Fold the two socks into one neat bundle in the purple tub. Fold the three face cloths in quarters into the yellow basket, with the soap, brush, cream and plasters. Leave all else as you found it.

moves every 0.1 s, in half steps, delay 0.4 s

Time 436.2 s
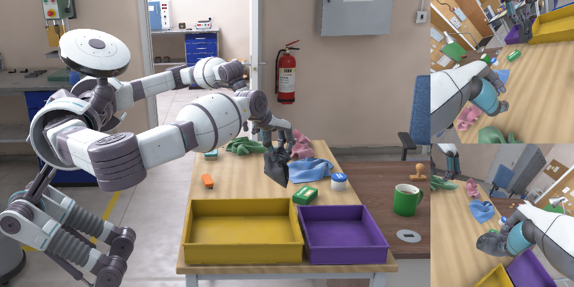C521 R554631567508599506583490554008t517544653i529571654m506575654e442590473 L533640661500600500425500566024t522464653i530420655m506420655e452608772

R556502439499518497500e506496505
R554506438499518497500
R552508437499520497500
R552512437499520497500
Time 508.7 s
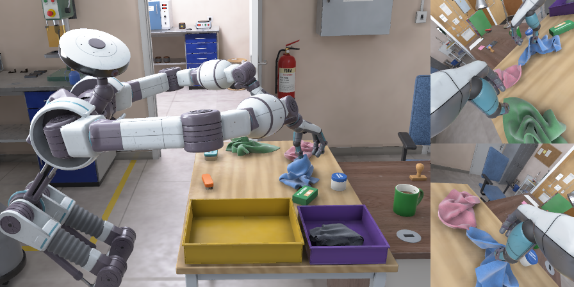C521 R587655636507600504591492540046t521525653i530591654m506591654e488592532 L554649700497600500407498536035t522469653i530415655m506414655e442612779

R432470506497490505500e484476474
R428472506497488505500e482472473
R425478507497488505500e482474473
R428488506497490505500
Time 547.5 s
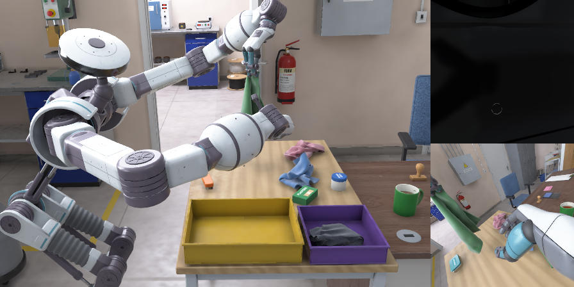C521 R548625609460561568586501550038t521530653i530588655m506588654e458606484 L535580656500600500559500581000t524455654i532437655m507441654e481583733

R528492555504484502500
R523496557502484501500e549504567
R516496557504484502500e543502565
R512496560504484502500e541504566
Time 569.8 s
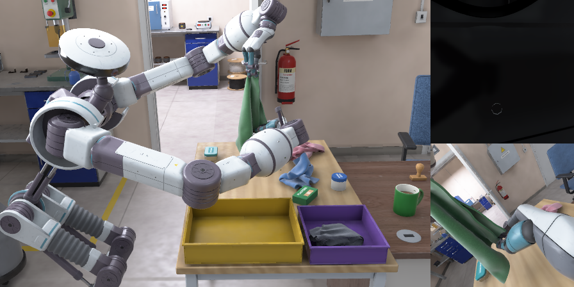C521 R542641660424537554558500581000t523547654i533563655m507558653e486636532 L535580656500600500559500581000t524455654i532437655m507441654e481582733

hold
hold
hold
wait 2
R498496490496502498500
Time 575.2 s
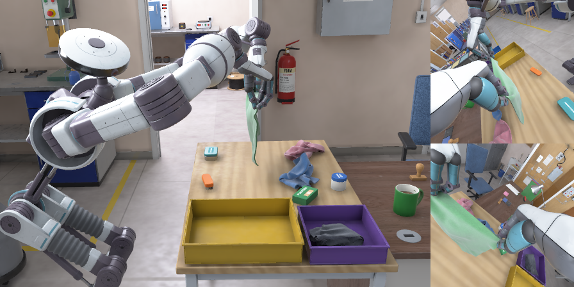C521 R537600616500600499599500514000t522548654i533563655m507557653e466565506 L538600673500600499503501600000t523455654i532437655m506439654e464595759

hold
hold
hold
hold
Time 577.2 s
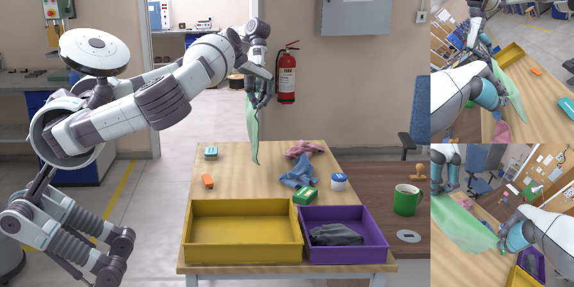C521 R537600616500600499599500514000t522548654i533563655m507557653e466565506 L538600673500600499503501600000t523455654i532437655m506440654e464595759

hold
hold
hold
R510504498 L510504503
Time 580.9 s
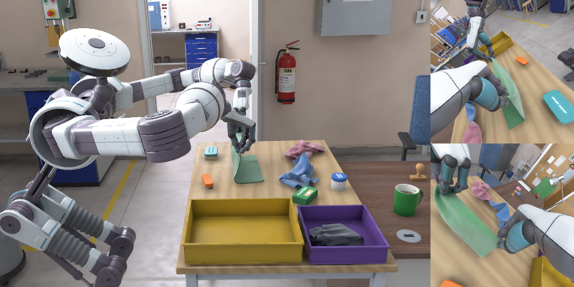C521 R520644617500600500597500524000t522548654i533563655m507557653e467584497 L521644672500600500503500600000t523455654i532437655m506440654e448613774

hold
hold
hold
hold
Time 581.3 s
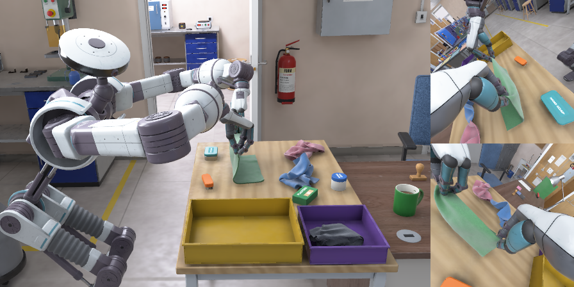C521 R519644617499600500597501524000t522548654i533563655m507557653e467584497 L521644672500600500503500600000t523455654i532437655m506440654e448613775

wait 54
R504504502 L503504504
R509508505500502500500 L504508505502498501500
R516514508499504502500 L508514506
R521518508499504502500 L510518507500498500500
R524522510499504502500 L512524511
R526524511501506503500 L514526512500498500500
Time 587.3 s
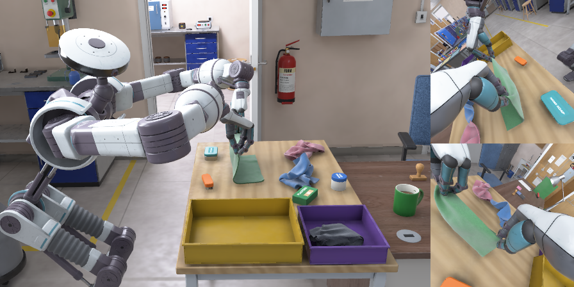C521 R520645617499600500597501523000t522548654i533563655m507557653e467585497 L521645673500600500502500600000t523455654i532437655m506440654e448613775

R528526512500506504500e518504522 L515526510500496500500
R529528510498506504500 L516528508
R527528509499506502500 L515528510501498498500
R525530508499506502500 L518530509501498498500
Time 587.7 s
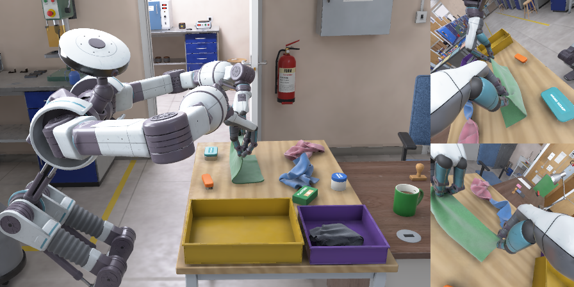C521 R524648619498600500598502521000t522548654i533563655m507557653e471587501 L523649674500600500501500600000t523455654i532437655m506440654e447615775

R526530506500506504500 L521528508
R526530506499506506500 L521530508500496500500
R527530505499506506500 L521530508
R526530506499506506500 L522532509500496500500e507504495
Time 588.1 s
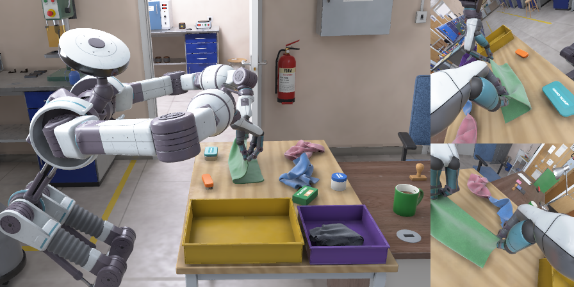C521 R530655621495600500599505516000t522548654i533563655m507557653e474589505 L527655676500600501499499600000t523455654i532437655m506440654e447617775

R523534503499506506500 L523532507
R521534502499506506500e512510517 L522532505
R519534503500504504500 L518534505501498498500
R516532504500504504500 L514534503
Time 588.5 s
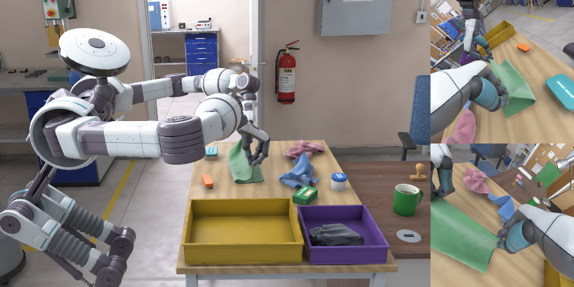C521 R535661623490599499599510512000t522548654i533563655m507557653e478592509 L531661678500600500497500600000t523455654i532437655m506440654e449619774

R511534501500504504500 L510534503500498500500
R511526501500504504500 L509528500
R507524499 L506524501
R504516500499500502500 L504518502
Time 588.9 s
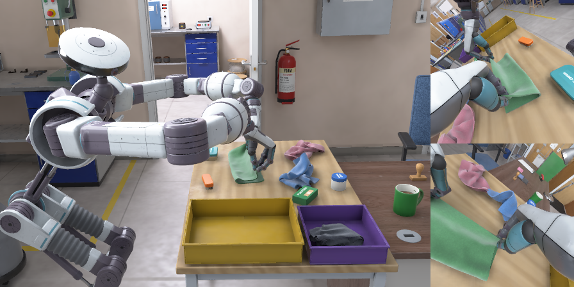C521 R539668623486599499599514508000t522548654i533563655m507557653e480595513 L535668679500600501496499600000t523455654i532437655m506440654e450621772

R501508498
R500502500 L500502500
L500500500
hold
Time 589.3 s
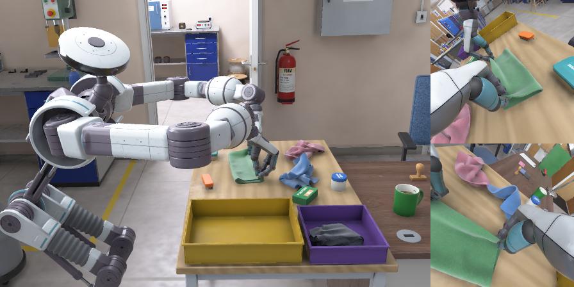C521 R540673623483599499598517507000t522548654i533563655m507557653e481598514 L536673679500600500495500600000t523455654i532437655m506440654e450623772

hold
hold
hold
hold
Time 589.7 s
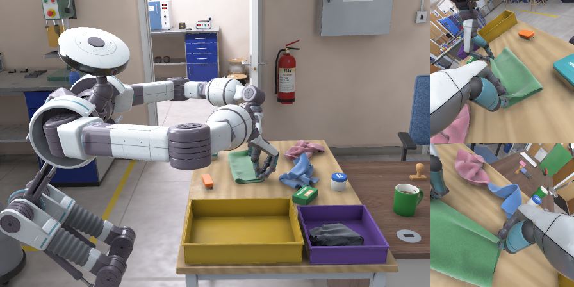C521 R540673624483599499598517507000t522548654i533563655m507557653e481598514 L537674679500600500495500600000t523455654i532437655m506440654e450623772

hold
hold
hold
hold
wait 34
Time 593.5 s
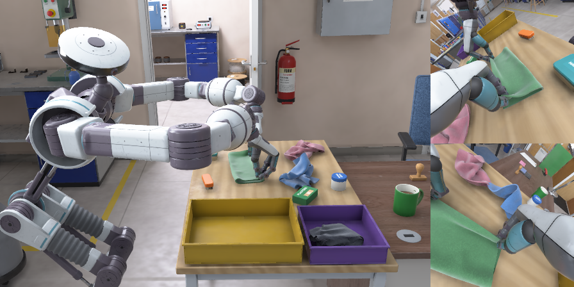C521 R540673624483599499598517507000t522548654i533563655m507557653e481598514 L537674679500600500495500600000t523455654i532437655m506440654e450623772

hold
R502500496
R501500494 L499500497
R502500492 L500500496
R502500492
R503500495
L500500500
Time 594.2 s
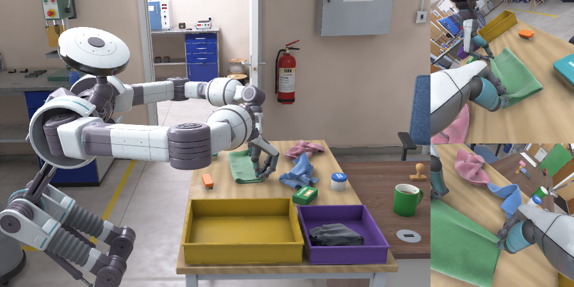C521 R541673623483599499598517507000t522548654i533563655m507557653e481598514 L536674679500600500495500600000t523455654i532437655m506440654e450623772

hold
hold
hold
R503500499t502528489i496481492m500496497 L501500503t501472489i497519492m500506496
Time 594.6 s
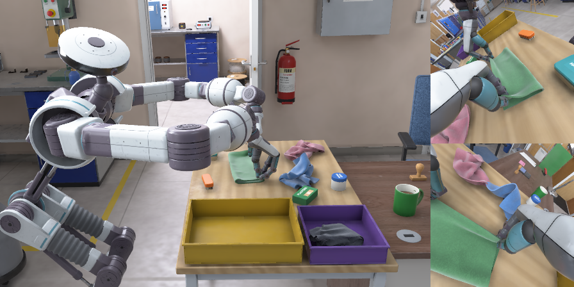C521 R541673622483599499598517507000t522548654i533563655m507557653e481598513 L536673678500600500495500600000t523455654i532437655m506440654e451623771

Rt501513495i497496498m499507500 L500500504t500488495i498503498m499493499
R504498500t500493499i499512500m499515501 L501500507t499509499i499484500m499481501
R505498498t502485500i503518500m500521502 L501500507t499518500i500477500m500476501
R507496499t502484500i501520500m500517501 L499496506t499521500i499478499m501482500
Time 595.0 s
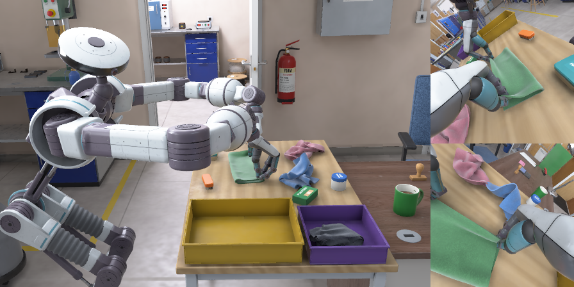C521 R541673622483599499598517507000t522548654i533563655m507557653e481598513 L536673678500600500495500600000t523455654i532437655m506440654e451623771

R506494501t501488500i500514499m500513501 L499494506t499513500m500488500
R506492501t500496500i500504499 L499492506t500504500i500496499m500495500
R504492500m500503500 L500492504
R505492498t500501500 L500492504t500499500
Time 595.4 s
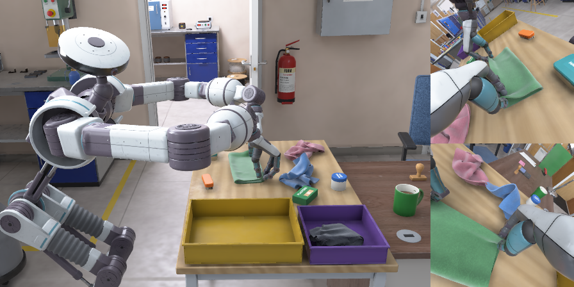C521 R542673622483599499598517507015t521539653i530576655m506574654e481598513 L537673679500600500495500600025t522465653i530419655m506419655e450623772

R507492499 L502492505t500499500
R507494499 L501494507
R506494501 L500494504
L501496503
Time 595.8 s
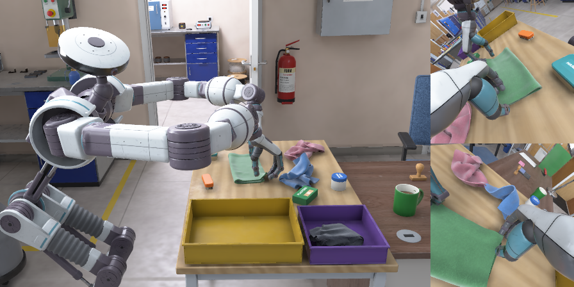C521 R543672622483599499598517507031t521532653i530584654m506584654e481598514 L536672680500600500495500600041t521473653i530412654m506412654e450623772

hold
hold
hold
R496490495501500498500e496504491 L494494499e500506504
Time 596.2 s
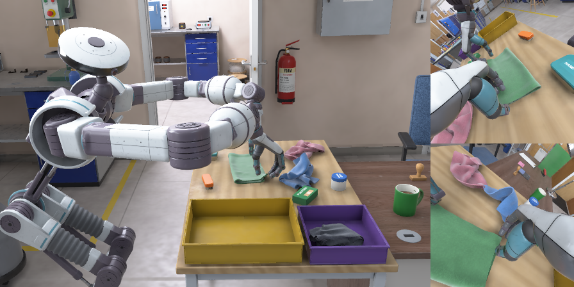C521 R544670622483599499598517507030t522533653i530584654m506583654e481597514 L537671682500600500495500600040t521472653i530412654m506412654e449622772

R489478490500498496500 L487486500e494506508
R482466482501496494500 L478480500e491502509
R480456478500496491500 L474472498e486490511
R472460470500494491500 L472482497e486492511
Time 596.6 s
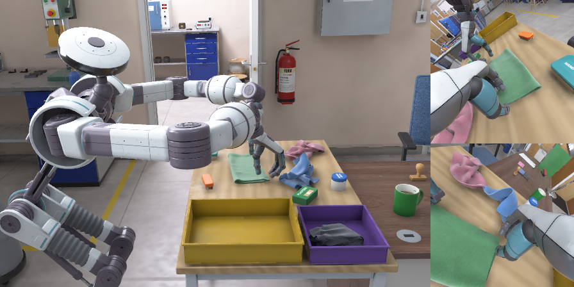C521 R544669621484599499598516507030t522533653i530584654m506583654e481598513 L536670682500600500495500600040t521472653i530412654m506412654e449623773

R469464468500492491500 L477488497e486494511
R464468464501490494500 L480496499497500501500e486498511
R463472463502490496500 L483500498
R459474461502490496500 L483500498497500501500
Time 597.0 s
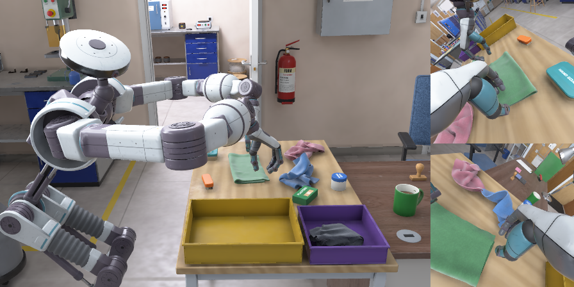C521 R540662617490599499599511510030t522533653i530584654m506583654e476595507 L532666681500600501495500600040t521472653i530412654m506412654e446622775

R456476459502490496500 L484500496497500501500
R452478458502490496500 L486502497496500500500
R450480457499490497500 L487504498
R448484458499488497500e447498446 L489504499
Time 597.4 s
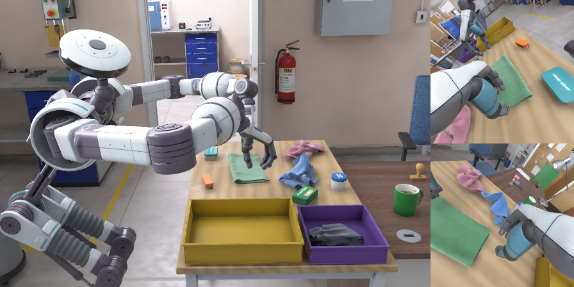C521 R533656610494600499598506517030t522533653i530584654m506583654e468593496 L528665681500600499495501600040t521472653i530412654m506412654e444622777

R446488457501488498500e441496448 L492502498497502501500
R448492458501490498500 L495502497
R452496462501492498500 L496504498497500501500
R462496469501494498500 L498502499
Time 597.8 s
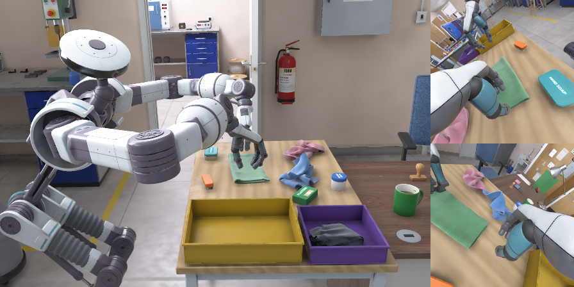C521 R521651600498600499597502526030t522533653i530584654m506583654e458593485 L525666680500600497495503600040t521472653i530412654m506412654e442622778

R472498477500496500500 L498504499498500499500
R484500487
hold
hold
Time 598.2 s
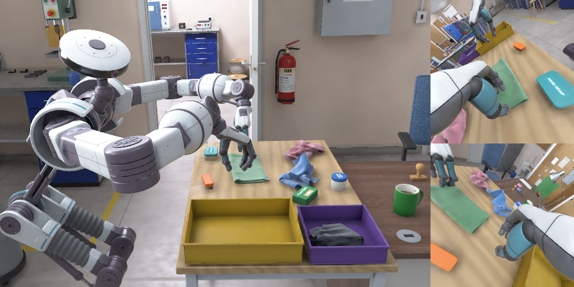C521 R512650593500600500595500531030t522533653i530584654m506583654e447594475 L524666680500600495495505600040t521472653i530412654m506412654e441623779

hold
L502504501
L502508501
L504516500
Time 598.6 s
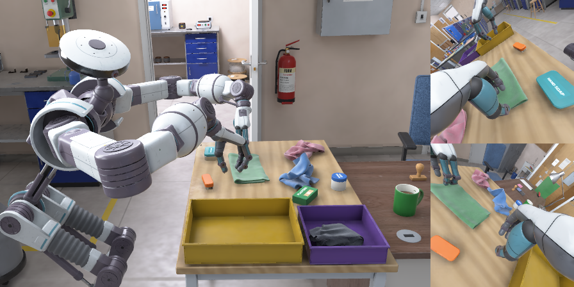C521 R511650592500600500595500531030t522533653i530584654m506583654e445595474 L524666680500600495496505600040t521472653i530412654m506412654e441623779

L506522501
L508526502
L508524502
L506518501
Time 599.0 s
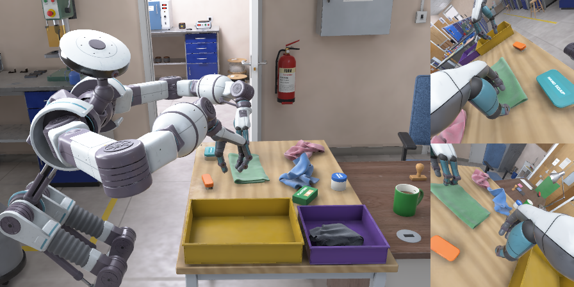C521 R511650592499600500595501531030t522533653i530584654m506583654e445595474 L525669680500600495496505600040t521472653i530412654m506412654e441624779

L504512502
L502506501
hold
hold
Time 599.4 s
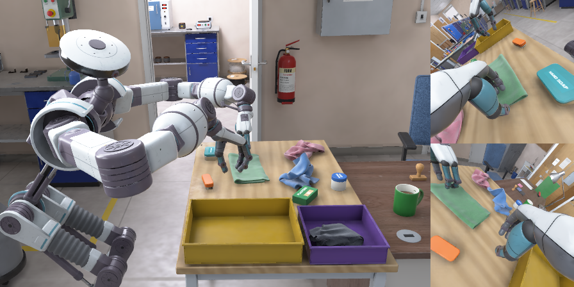C521 R511650592499600500595501531030t522533653i530584654m506583654e445595474 L526673680500600495496505600040t521472653i530412654m506412654e441625778

hold
L500502500
L500506500
L500508500
L502508501
L502506501
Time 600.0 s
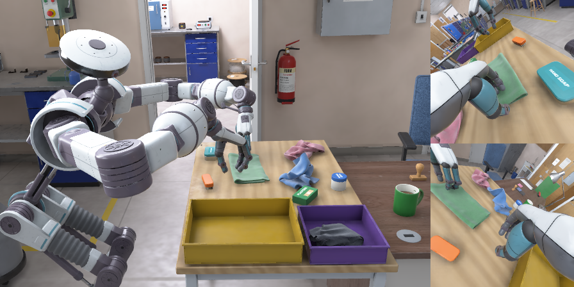C521 R511650592499600500595501531030t522533653i530584654m506583654e445595474 L526674680500600495496505600040t521472653i530412654m506412654e441626778

L500506500
L500508500
L500508500
hold
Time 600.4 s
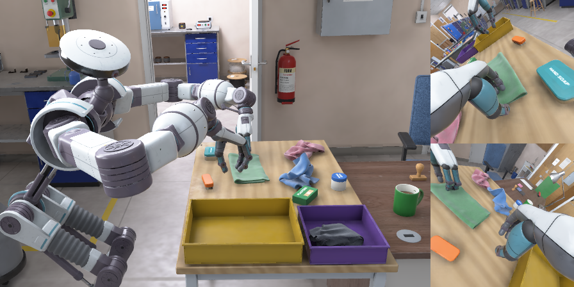C521 R511650592499600500595501531030t522533653i530584654m506583654e445595474 L526675680500600495496505600040t521472653i530412654m506412654e441626778

Li500500501m500499500
hold
Li500499501
Lt500498500i500502500m500501501
L501506498t500495500i500505500m500504501
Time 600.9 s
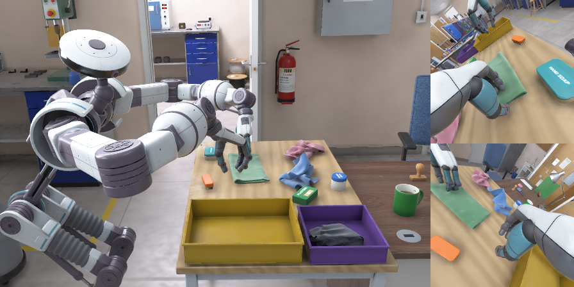C521 R511650592499600500595501531030t522533653i530584654m506583654e445595474 L526676680501600494496506600040t521472653i530413655m506412654e441627778

L500506496i500506500
L500506496t500496500i500506500m500505500
L500506496t500496500i500507500m500506500
L500508496t500496500i500507499
Lt500496500i500508499m500505500
L501508498t500496500i500507499m500505500
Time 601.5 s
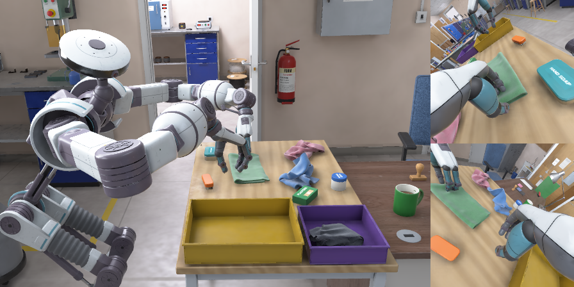C521 R511650591499600500595500531030t522533653i530584654m506583654e445595474 L526676679501600494496506600031t522468653i530417655m506416655e442627777

L502508496t500496500m500505500
L500508496t500496500i500505500m500505500
L500508496t499495500i500505500m500505500
L500508496t499495500i500505500m500505500
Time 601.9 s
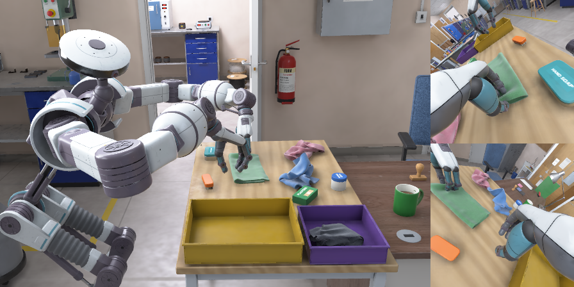C521 R511650591499600500595500531030t522533653i530584654m506583654e445595474 L526676678501600494496506600020t522463653i530424655m506422654e442627777

L500508496t500494500i500506500m500505500
L500508496t500494500i500506500m500505500
L500508496t500494500i500507500m500505500
L500508496t500494500i500507499m500505500
